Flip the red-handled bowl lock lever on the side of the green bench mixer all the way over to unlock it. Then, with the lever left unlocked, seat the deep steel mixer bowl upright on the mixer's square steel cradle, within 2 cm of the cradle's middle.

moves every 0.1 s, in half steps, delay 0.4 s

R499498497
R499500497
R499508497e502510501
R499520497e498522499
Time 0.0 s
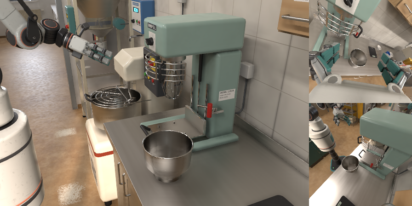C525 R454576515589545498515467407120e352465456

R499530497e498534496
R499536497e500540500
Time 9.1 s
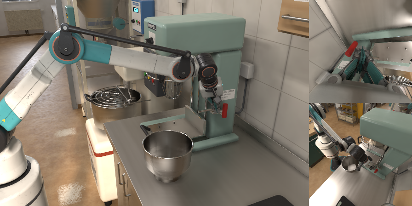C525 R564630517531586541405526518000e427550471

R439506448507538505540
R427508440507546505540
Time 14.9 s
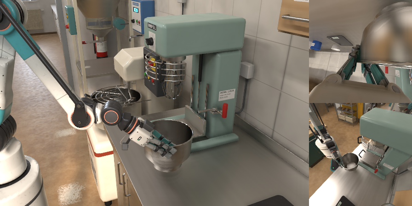C525 R510647463579562500506493600013e387524459

R488466581494516501500
R489462594493518500500
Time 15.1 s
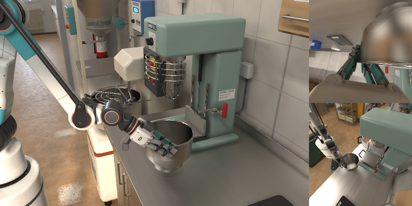C525 R510647463579562500506493600013e388524459

R492466599491516499500
R495472599493512500500
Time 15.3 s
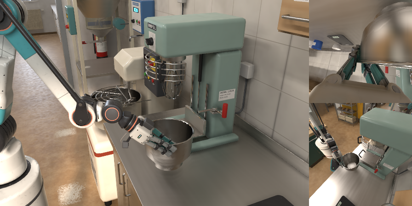C525 R510646466579561496510494599013e387524461

R501482598496508499500
R504490597498506499500
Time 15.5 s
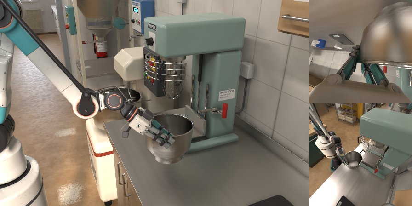C525 R509642476578562487517499599013e384523464

R507496592501504498500
R506500587506502499500
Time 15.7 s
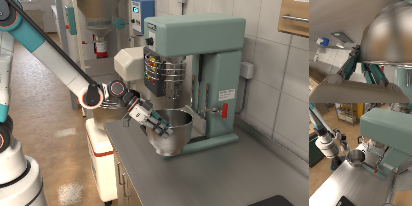C525 R508639487577561479523504597013e383523468

R505502577509500497500
R506504572512500496500
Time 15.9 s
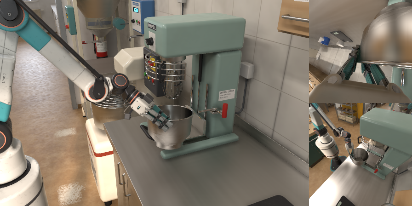C525 R509638498576560474527507596013e384524473

R505508567514500497500
R506512562516498499500
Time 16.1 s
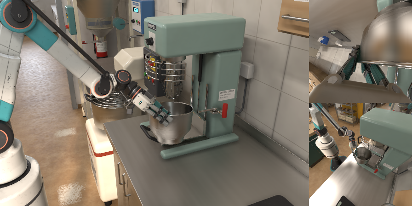C525 R510638508575560472529508595013e388526478

R505514557517498497500
R503514548517500497500
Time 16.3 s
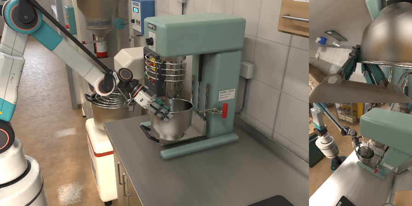C525 R511639517576560474529505596013e390528482

R502518533511500498500
R500522517
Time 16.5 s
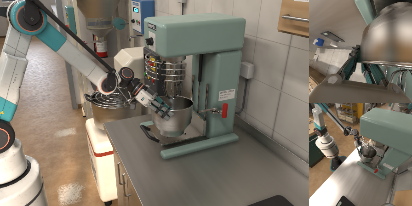C525 R512641524576561476529500596013e392530485

R498524506506500499500
R497520501
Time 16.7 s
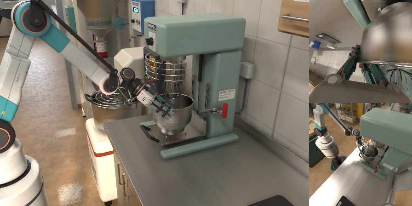C525 R513643530577561480529495596013e394531488

R495510497
hold
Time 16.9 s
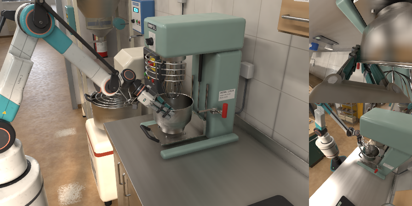C525 R514646534577561481529493595013e396533491

R497500501
hold
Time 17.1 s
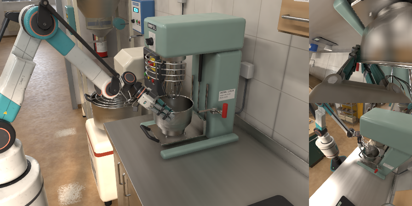C525 R514649534577561482529492595013e398535492

R499502502500498500538
hold
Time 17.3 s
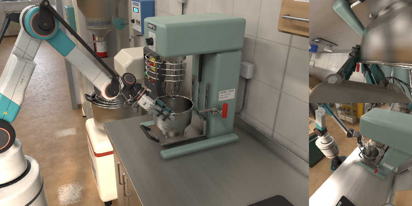C525 R514650534577561482529491595013e398535493

hold
hold
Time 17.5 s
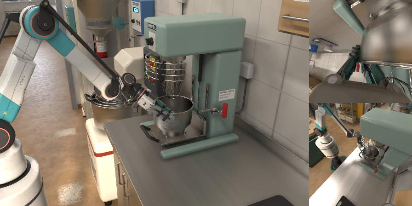C525 R514650534577561482529491595012e399535493

hold
hold
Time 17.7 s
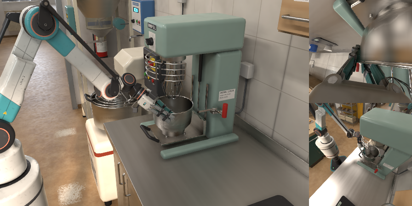C525 R514650534577561482529492595014e399535493

R494492498
R482476502
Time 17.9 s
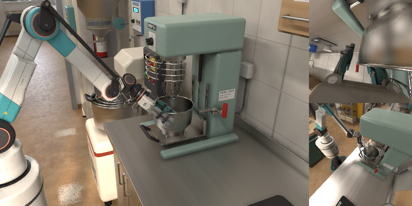C525 R514651534577561482529491595052e399536493

R468458505
R456444504
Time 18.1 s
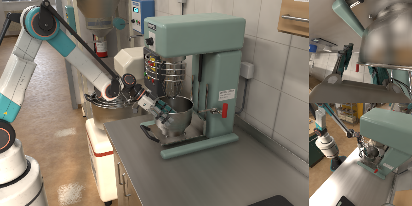C525 R514651534577561483529491595052e399536493

R451440505
R442444506
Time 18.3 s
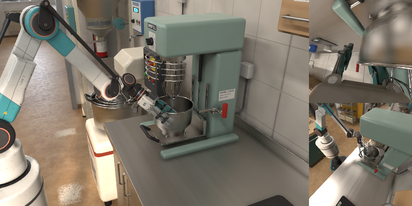C525 R513650534577561483529491595052e398535493

R433454510
R418466514
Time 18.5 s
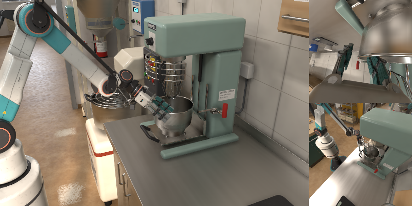C525 R509645535577561483529491595052e395533491

R408474517
R405478515
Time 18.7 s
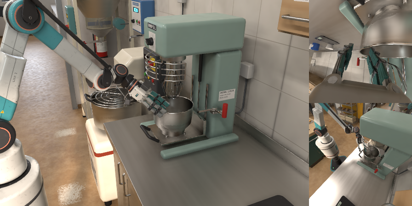C525 R504638536577561483529491595052e389529488

R409482512
R424486511
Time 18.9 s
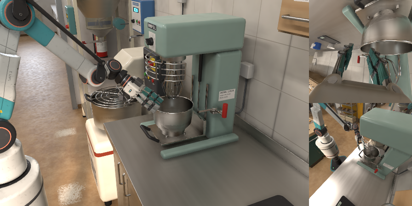C525 R496634537577561483529491595052e382526485

R444488507
R471494504
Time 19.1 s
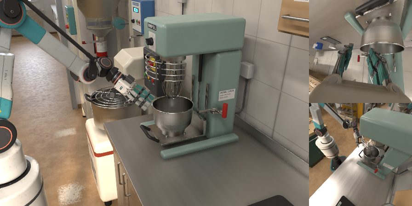C525 R485631539577561483528491595052e376524482

hold
hold
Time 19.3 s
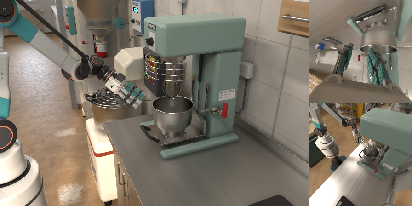C525 R476630541577561483528491595052e371522479

hold
hold
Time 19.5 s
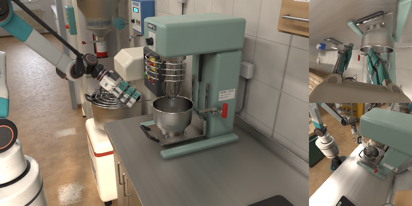C525 R470629542577561483528491595052e368521477

hold
hold
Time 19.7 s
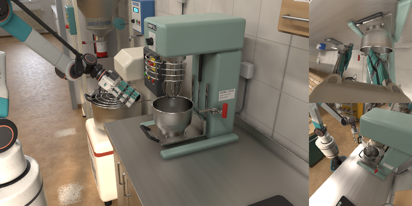C525 R470629542577561483528491595052e368521477

R501496498
hold
R499498497
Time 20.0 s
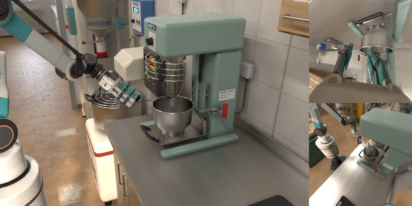C525 R470629542577561483528491595052e368521477

hold
hold
hold
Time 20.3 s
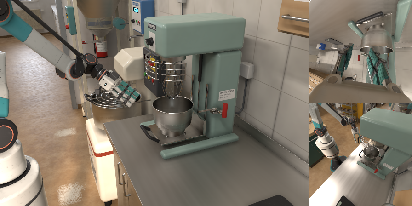C525 R470629542577561483529491595052e368521477

hold
hold
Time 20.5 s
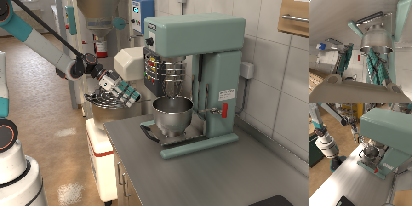C525 R470629542577561483529491595052e368521477

hold
hold
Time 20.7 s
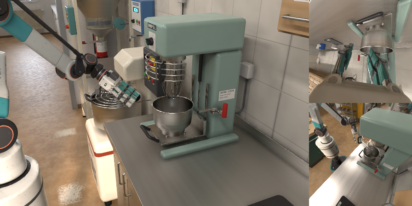C525 R470629542577561483529491595052e368521477

hold
hold
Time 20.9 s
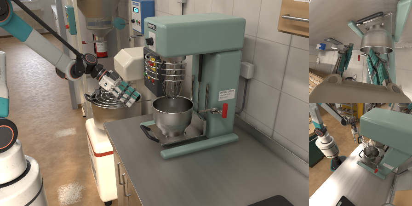C525 R470629542577561483529491595052e368521477

hold
hold
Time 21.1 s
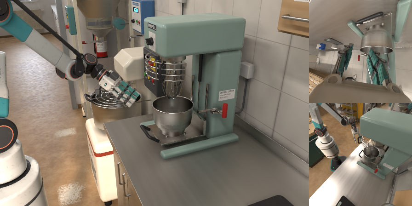C525 R470629542577561483529491595052e368521477

done
